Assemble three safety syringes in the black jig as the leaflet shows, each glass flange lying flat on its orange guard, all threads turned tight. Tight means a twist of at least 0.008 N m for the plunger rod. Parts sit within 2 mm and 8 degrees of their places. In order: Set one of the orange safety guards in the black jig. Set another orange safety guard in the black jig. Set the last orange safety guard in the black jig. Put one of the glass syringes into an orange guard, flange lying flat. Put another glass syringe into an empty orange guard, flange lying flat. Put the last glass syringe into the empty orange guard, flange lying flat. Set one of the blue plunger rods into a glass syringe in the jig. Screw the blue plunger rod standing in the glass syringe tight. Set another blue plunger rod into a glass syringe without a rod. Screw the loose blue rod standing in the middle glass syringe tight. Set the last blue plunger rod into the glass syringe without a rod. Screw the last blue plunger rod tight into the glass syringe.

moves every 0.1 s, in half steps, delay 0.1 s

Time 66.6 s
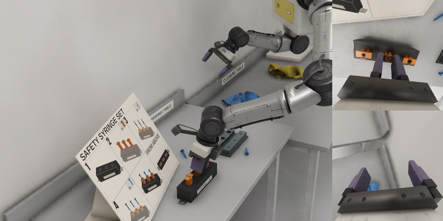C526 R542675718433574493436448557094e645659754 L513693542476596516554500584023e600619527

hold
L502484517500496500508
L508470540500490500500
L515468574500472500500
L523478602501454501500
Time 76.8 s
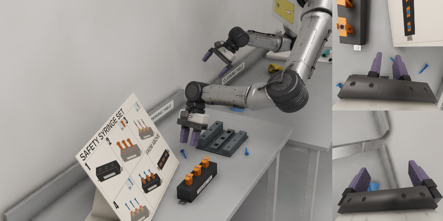C526 R542675718433574494436448557094e646659753 L507693580478591464415500552030e580632545

L486518541496428501500e439510567
L486520538496430501500e434492558
L488522534494436500500e438486554
L492520524497448500500e454488544
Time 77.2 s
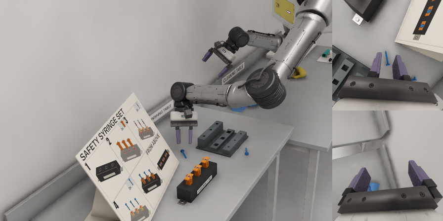C526 R542675718433574494436448557094e646659753 L504698589499589455400500502030e568635559

L497516517497462500500e474498536
L500512508499476499500
L500508506500486500500
L500506500
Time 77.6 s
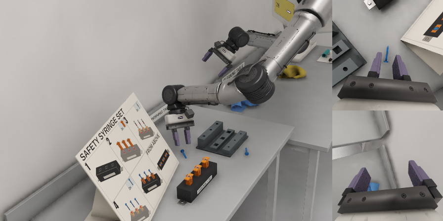C526 R542675718433574493436448557094e646659753 L503701592511588454403500477030e561634567

hold
hold
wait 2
L500514500500500500494
L500526500
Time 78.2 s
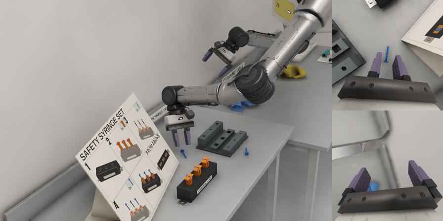C526 R542675718433574493436448557094e646659754 L503701592511588454403500475030e561635568

L500528500
L500524500
L500516500
L500510500
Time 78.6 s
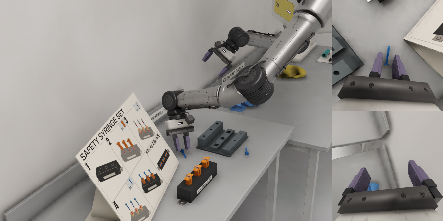C526 R542675718433574493436448557094e646659754 L503707592512588454403500475024e561636571

L500506500
hold
hold
L500500500500500500486
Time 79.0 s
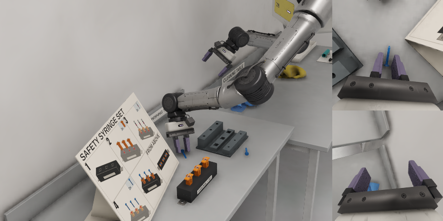C526 R542675718433574493436448557094e646659754 L503708592511588454403500475024e561637571

hold
hold
hold
hold
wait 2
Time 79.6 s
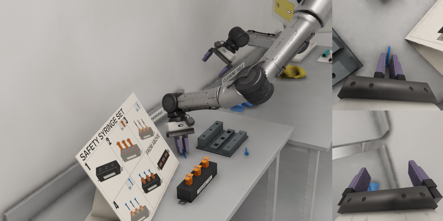C526 R542675718433574493436448557094e646659754 L503708592511588454403500475013e561637571

hold
L500480489503498500500
L502462476508494503500
L505458456522480509500
L508466445535466513500
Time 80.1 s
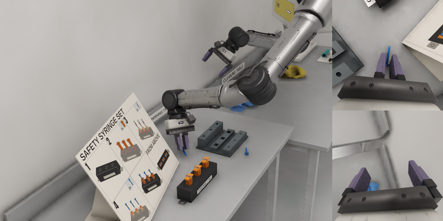C526 R542675718433574493436448557094e646659754 L503703589511591459404499472013e562635567

L510470441543458519500
L507472441546456525500
L507472438545454529500
L504472435543454533500
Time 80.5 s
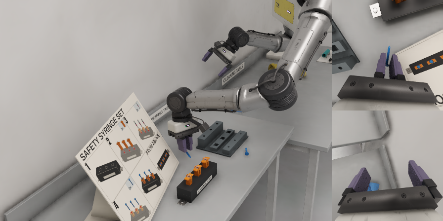C526 R542675718433574493436448557094e646659754 L505697576504600493418499443013e574633550

L503470434542454538500
L501468432537452542500
L500468431533452546500
L500468428530454549500
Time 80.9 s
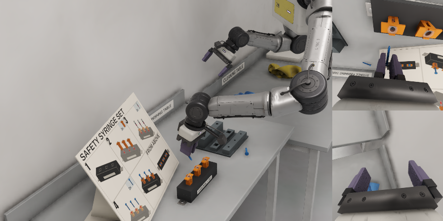C526 R542675718433574493436448557094e646659754 L505690561473594518443499418013e593630536

L500468425524454551500
L497468428519454551500e585514493
L497472431515456550500e583552526
L501478429509460547500e575572550
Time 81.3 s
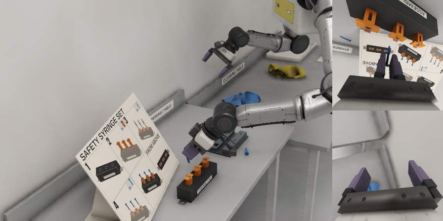C526 R542675718434574493436448557094e646659754 L505683545434573517475500403013e612629530

L506488431504468535500e553562549
L507500438502480523500e529542539
L504510460500490511500e512528527
L500514486e502520520
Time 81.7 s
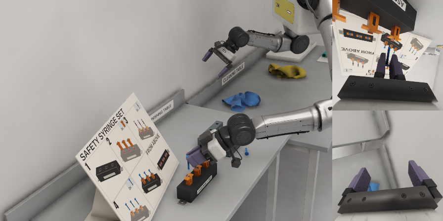C526 R542675718433574493436448557094e645659754 L506681531417555505495500400013e624641539

L499512499e498518516
L499506501e498514516
L500502500500500500500e500512514
Le500512514
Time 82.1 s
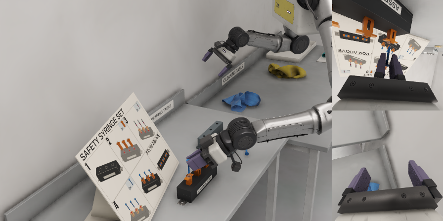C526 R542675718433574493436448557094e645659754 L506683531417555504495500400013e624644542

hold
hold
L500500500
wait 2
L499504501
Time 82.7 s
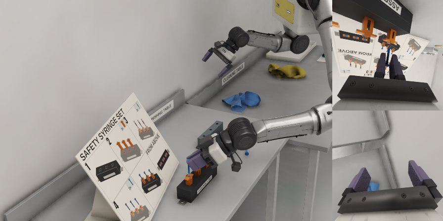C526 R542675718433574493436448557094e646659754 L506683531417555504495500400013e624646544

L499508501e498512513
L500512500e497518520
L500514500e497516520
L500516500
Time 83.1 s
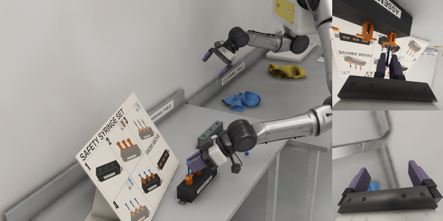C526 R542675718433574493436448557094e645659754 L506685531417555504495500400013e624648546

L500516500
L500514500
L500510500
L500506500
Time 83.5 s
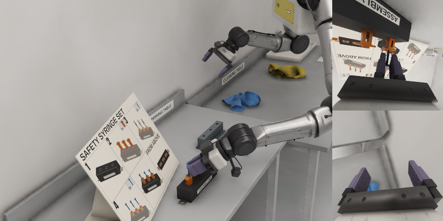C526 R542675718433574493436448557094e645659754 L506688531417555504495500400013e623649548

hold
hold
L500500500500500500510
L500500500500500500509
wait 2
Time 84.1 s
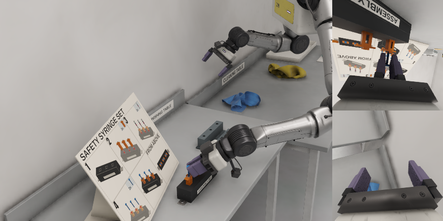C526 R542675718433574493436448557094e646659754 L506688531417555504495500400017e623650548

hold
hold
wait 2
L497498500499500484500e486508511
L496496501498500466500e464516520
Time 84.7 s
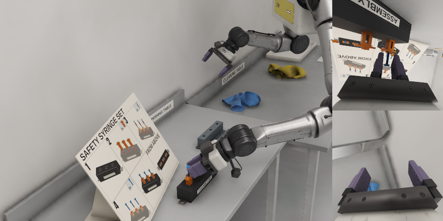C526 R542675718433574493436448557094e646659754 L506689531417556504495500400022e623650548

L494494503498500446500e440504507
L497494500497500428500
L497494497497500419500
L497494494496500421500
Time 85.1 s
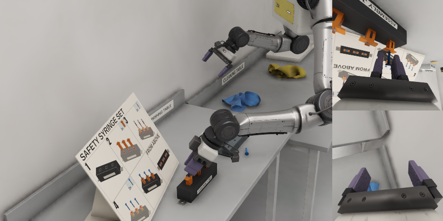C526 R542675718433574493436448557094e645659754 L505687531449586503495500400022e611649549

L499496499496500432500
L500498500497500445500
L500500500499500465500
L500500500499500479488
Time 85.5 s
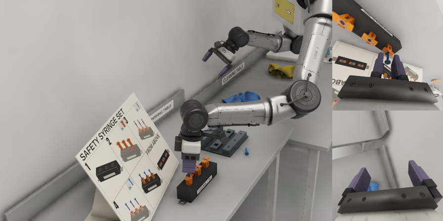C526 R542675718433574493436448557094e645659753 L505687531493600500495500400022e590640547

L503500500500500489500
hold
L500500500499500499500
hold
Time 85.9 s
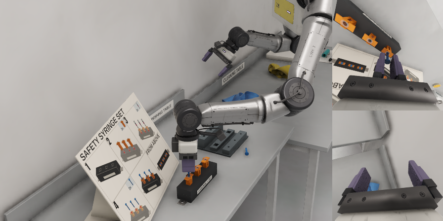C526 R542675718433574493436448557094e645659754 L505687531500600500495500400014e585638547

hold
hold
L500500500500500500496
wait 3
L500502500501532501500
L500502500500568500500
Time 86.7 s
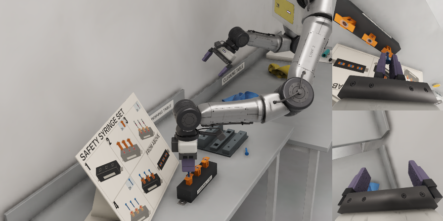C526 R542675718433574493436448557094e645659754 L505687531500600500492500400013e585638547

L500502500500590500500
L500502500501600499500
L500502500500604500500
L500502500500606500500
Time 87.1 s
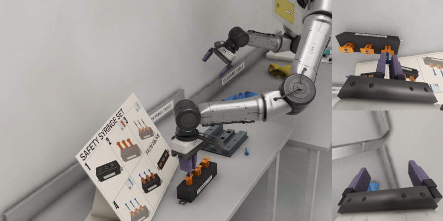C526 R542675718433574493436448557094e645659754 L505687531500600500431500428013e585635544

L501502501500606500500
L500502500500606500500e500486489
L500502500500606500500
L500502500500606500500
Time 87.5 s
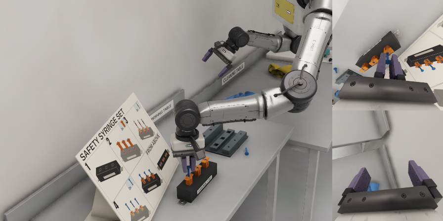C526 R542675718433574493436448557094e645659754 L505687531500600500400500498013e585631540

L500502500500606500500
L503502500500606500500
L501502501500606500500
L500502500500606500500
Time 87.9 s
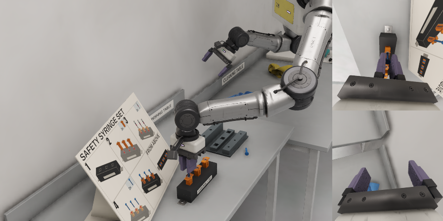C526 R542675718433574493436448557094e645659754 L505687531500600500429500570013e585627537

L500502500500606500500
L500502500500606500500
L500502500500606500500e497494497
L500502500500606500500
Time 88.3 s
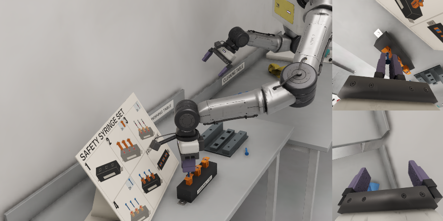C526 R542675718433574493436448557094e645659754 L505687531500600500500500600013e585624535

L501502501500606500500
L500502500500606500500
L500502500500606500500
L500502500500606500500
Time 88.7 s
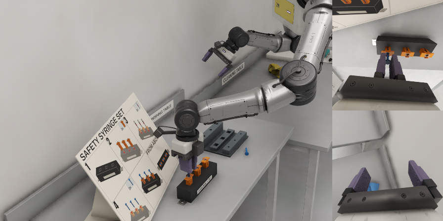C526 R542675718433574493436448557094e645659754 L505687531500600500564500577013e584621534

L500502500500606500500
L500502500500606500500
L501502501500606500500
L501502501500606500500
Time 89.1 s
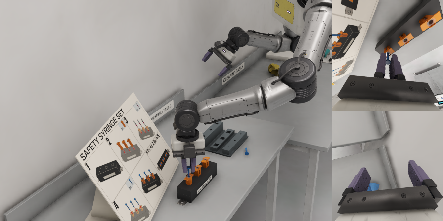C526 R542675718433574493436448557094e645659754 L505687531500600500600500499013e584619533

L500502500500606500500
L500502500500606500500
L500502500500606500500
L500502500500604500500
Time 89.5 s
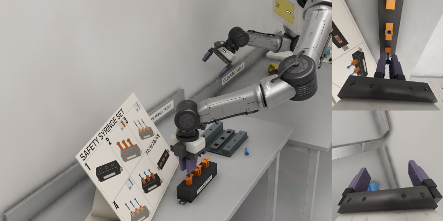C526 R542675718433574493436448557094e645659754 L505687531500600500569500428013e583617532

L500502500499594499500
L500502500499576499510
L501502501500546500506
L501502501500520500500
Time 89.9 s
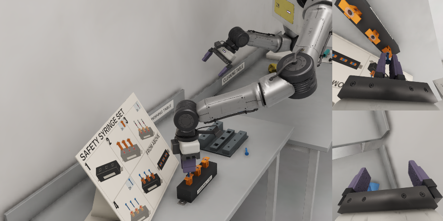C526 R542675718433574493436448557094e645659754 L505687531500600500513500401013e582615532

hold
hold
L499498499
hold
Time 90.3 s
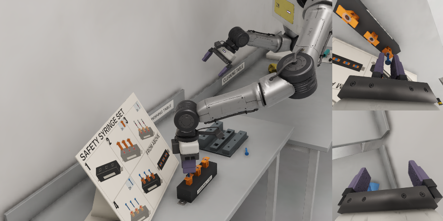C526 R542675718433574493436448557094e645659754 L505687531500600500508500400019e582615532

hold
hold
L500500500500468500500
L500500500500434500500e504512504
L500502500500414500500
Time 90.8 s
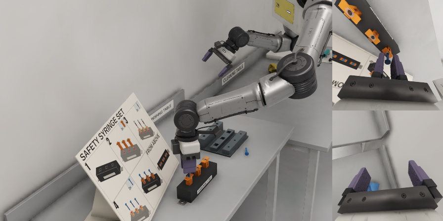C526 R542675718433574493436448557094e645659754 L505687531500600500525500403019e582615532

L501502501500404500500
L500500500499398501500
L500500500500398500500
L500500500500398500500
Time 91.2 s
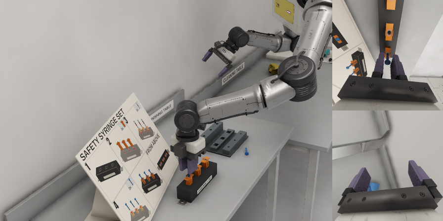C526 R542675718433574493436448557094e645659754 L505687531500600500582500443019e583617533

L500500500500396500500
L500500500500398500500
L500500500500398500500
L500500500499398501500
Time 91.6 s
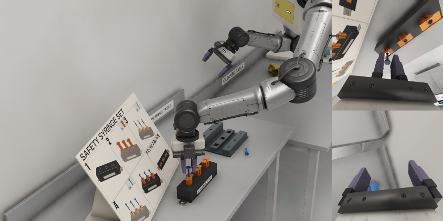C526 R542675718433574493436448557094e645659754 L505687531500600500599500517019e584619533

L500500500499398501500
L500500500500398500500
L500500500500398500500e503516509
L500500500500398500500
